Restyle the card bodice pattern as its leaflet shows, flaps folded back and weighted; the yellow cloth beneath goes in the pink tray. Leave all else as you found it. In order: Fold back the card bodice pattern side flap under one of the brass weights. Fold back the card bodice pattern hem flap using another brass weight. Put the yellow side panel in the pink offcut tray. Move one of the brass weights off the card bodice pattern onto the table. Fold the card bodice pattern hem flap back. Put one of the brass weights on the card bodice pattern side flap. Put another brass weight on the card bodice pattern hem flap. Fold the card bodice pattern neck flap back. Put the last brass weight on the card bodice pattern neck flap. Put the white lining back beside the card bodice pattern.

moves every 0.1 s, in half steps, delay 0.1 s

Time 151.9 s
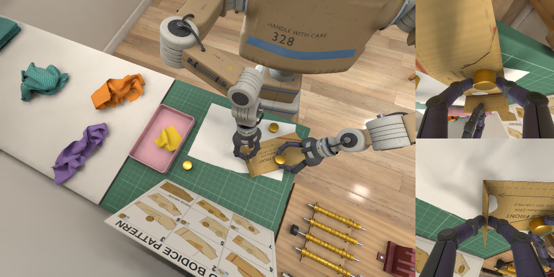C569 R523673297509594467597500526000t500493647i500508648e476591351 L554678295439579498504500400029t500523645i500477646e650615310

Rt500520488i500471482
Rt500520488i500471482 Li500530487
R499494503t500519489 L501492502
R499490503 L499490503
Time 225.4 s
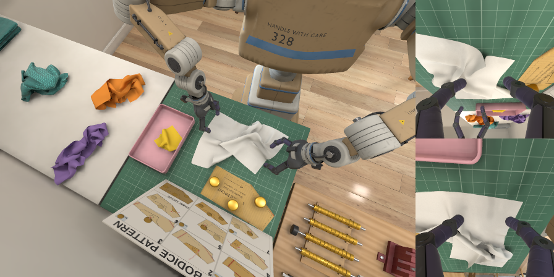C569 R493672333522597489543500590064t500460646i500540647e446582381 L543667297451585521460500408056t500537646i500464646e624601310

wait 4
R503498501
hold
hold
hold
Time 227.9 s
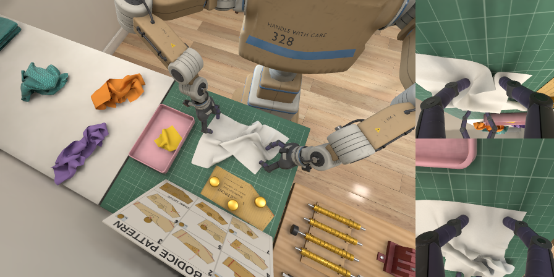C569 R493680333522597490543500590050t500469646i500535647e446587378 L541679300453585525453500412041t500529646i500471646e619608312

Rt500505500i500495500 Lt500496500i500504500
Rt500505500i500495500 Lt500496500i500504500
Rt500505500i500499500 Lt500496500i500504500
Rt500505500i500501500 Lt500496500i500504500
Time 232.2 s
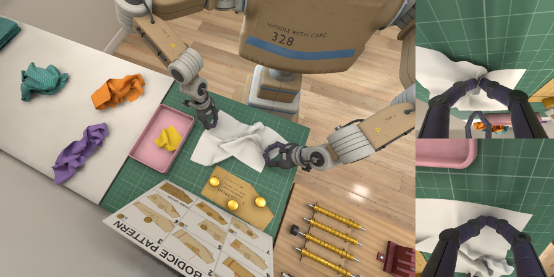C569 R493680333522597489543500590000t500498646i500508647e446587378 L541679299453585525453500412000t500499644i500483644e619608312

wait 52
R503498505 L512494497
R504498509 L523490492
R505498511 L531488489
R506498513 L534490489
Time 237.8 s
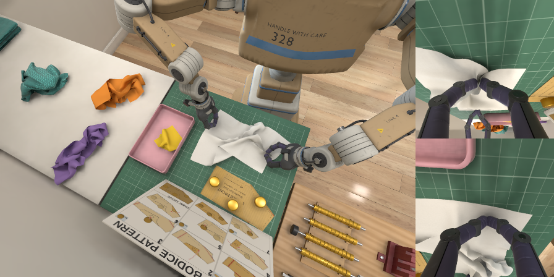C569 R493680334522597489543500590000t500498646i500508647e446587378 L543679298453585525453500411000t500499644i500483644e621607311

R504498514 L534494489
R503498512 L535496488
R503498512 L537498487
R506498513 L535500488
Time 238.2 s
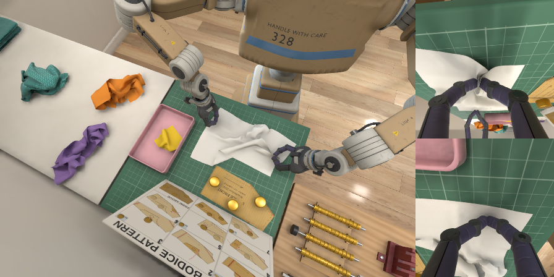C569 R494680336522597489543500590000t500498646i500508647e445587379 L550678295453585525454500411000t500499644i500483644e627606310

R506498513 L535500488
R504498514 L537502487
R503498512 L534500489
R504498509 L530500492
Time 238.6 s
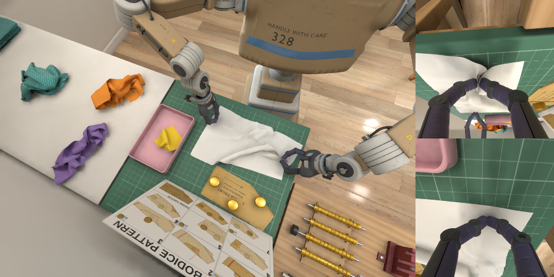C569 R495680339522597489543500590000t500498646i500508647e444587380 L557678292453585525453500411000t500499644i500483644e632606309

R504498507
L507498500
hold
hold
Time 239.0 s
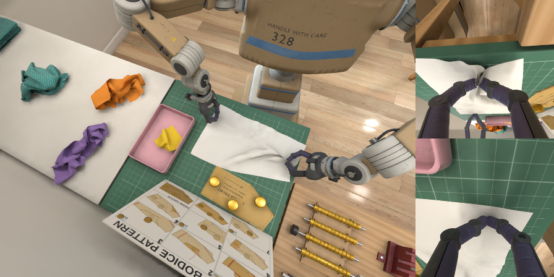C569 R495680340522597489543500590000t500498646i500508647e444587381 L560678291453585525453500411000t500499644i500483644e634606309

hold
hold
R496498508 L498498508
R491498511 L493498512
R487498516 L490498514
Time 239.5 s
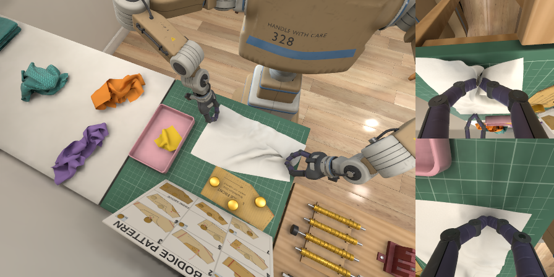C569 R494680341522597489543500590000t500498646i500508647e444587381 L560679291453585525453500412000t500499644i500483644e634606309

R484498516e486516519 L488498515
R484498516 L488500515
R485498517 L487500516
R485498517 L488498515
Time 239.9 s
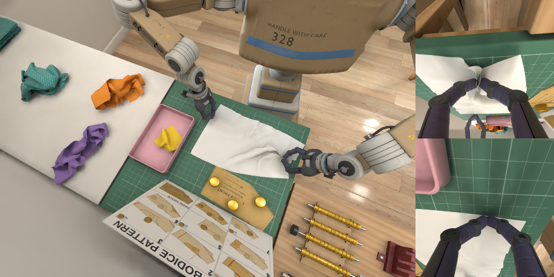C569 R491680343522597489543500590000t500498646i500508647e441589386 L557679294454585525453500412000t500499644i500483644e633607309

R487498516 L490498514
R486498514 L492502510
R487498513 L497506507
R494498509t500512492i500477488
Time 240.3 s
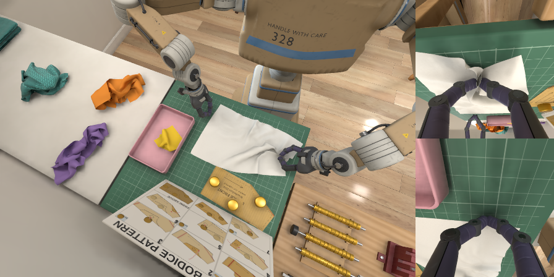C569 R487680347522597489543500590000t500498646i500508647e438591391 L554680296453585525453500412000t500498644i500483644e632608309

Rt500506495i500485493
Rt500501498i500493497
Rt500500499i500496498
Rt500500499i500497498 Lt500484491
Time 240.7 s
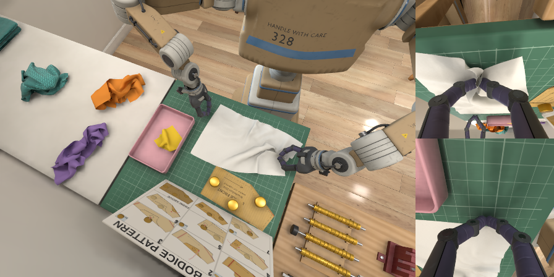C569 R487680347522597489543500590000t500495646i500507647e438591392 L554680296453585525453500411000t500498644i500483644e632608309

Lt500499497i500513495
R501498502t500509495i500486493 Lt500525504i500488502
Rt500517491i500476486 Lt500545503i500469502
Rt500516492i500478488 Lt500549502i500463502
Rt500517491i500475486 Lt500540498i500474500
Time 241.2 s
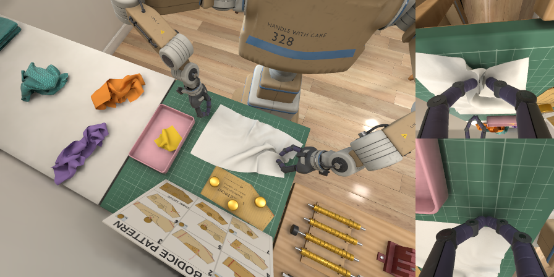C569 R487680347522597489543500590000t500496645i500506645e438591392 L554680296453585525453500412042t500526647i500467647e632608309

Rt500518490i500472484 Lt500526496i500489499
Rt500519489i500471482 Lt500514497
Lt500499501
Rt500519489 Lt500492502
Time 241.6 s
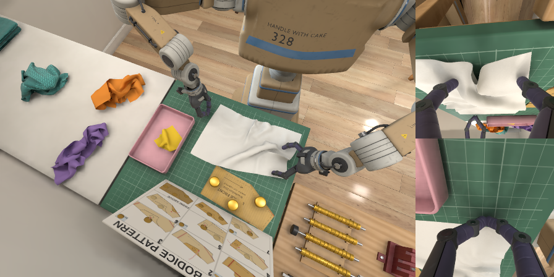C569 R487680347522597489543500590000t500496644i500506646e438591392 L554680296453585525453500411091t500559644i500451646e632608309

Rt500514493i500478488
Rt500507497i500488495 Lt500495501i500498501
Rt500500499i500497499
R504494499t500500499i500498499
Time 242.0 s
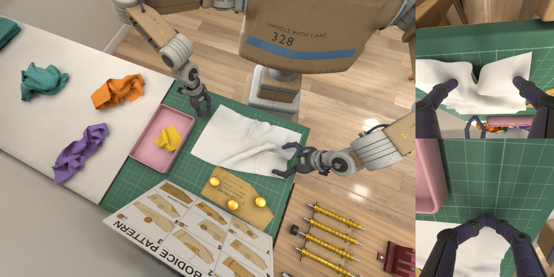C569 R487680347522597489543500590000t500495645i500507646e438591392 L554680296453585525453500411084t500551646i500450647e632608309

R514478496t500491501i500507501 L502500503i500505500
R528460488499498498500t500476502i500523502 Lt500496500i500511500
R554462476501496497500t500470501i500533501 Lt500492500i500516499
R575476464501496497500t500472500i500528500 Li500513499
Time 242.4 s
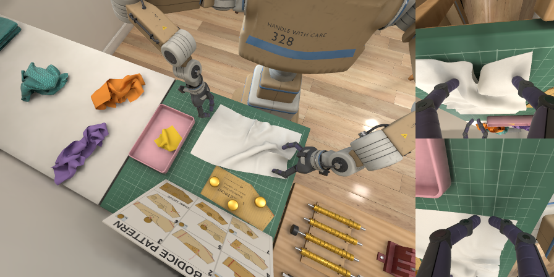C569 R492674344523597489542500591034t500474647i500525648e441587388 L555680296454585525453501412074t500548646i500457647e632608309

R588488455499496496500t500485499e551480418 Li500508500
R594492454498496497500i500506499 Lt500496500i500503500
R594494454498496497500 Lt500496500
R597494454497496495500 Lt500496500i500502500
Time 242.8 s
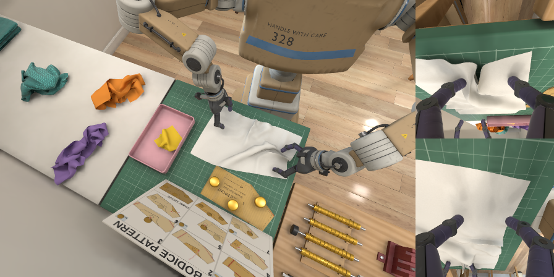C569 R511673335525596490539499592065t500459646i500540647e452584370 L554680296453585525453500412062t500543646i500464646e632608309

R592494455497496495500t500501500
R594496454497496495500i500499500 Li500501500
R589500457498496497500e573504444 Lt500498500
R580508461498496497500t500501500e567508453
